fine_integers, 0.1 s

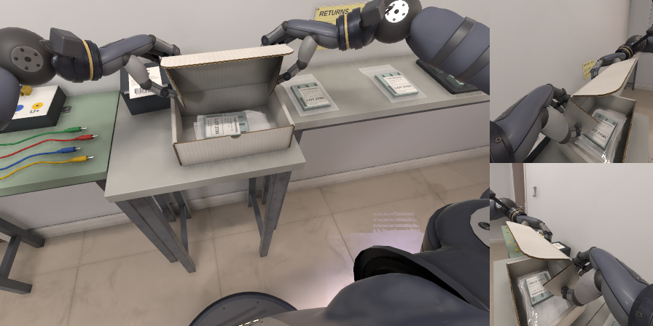R 508 -261 144, 8 62 -78, 86 36 37, 37, tips 15 23 124, 20 76 125, 4 75 125, -12 74 122, -28 76 109. L 546 -72 144, -17 -60 -78, -64 67 -37, 39, tips 16 -22 123, 21 -77 125, 4 -75 124, -13 -75 122, -28 -77 109. Base. Head -24 53. Camera 117 -30 428, 55 -24 -80, -40 -92 0
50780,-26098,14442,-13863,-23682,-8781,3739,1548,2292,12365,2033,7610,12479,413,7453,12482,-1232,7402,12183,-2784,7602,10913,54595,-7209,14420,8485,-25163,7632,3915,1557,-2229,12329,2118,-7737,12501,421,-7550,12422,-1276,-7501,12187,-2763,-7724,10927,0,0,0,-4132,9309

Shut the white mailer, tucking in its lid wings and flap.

49844,-25938,11698,-13872,-23689,-8691,3507,1595,2225,12369,2040,7211,12479,409,7418,12484,-1233,7070,12183,-2782,7194,10913,53697,-7066,11628,8528,-25171,7541,2488,1555,-2209,12433,2110,-7342,12504,419,-7451,12448,-1276,-7167,12187,-2762,-7342,10927,4,0,0,-4130,9309
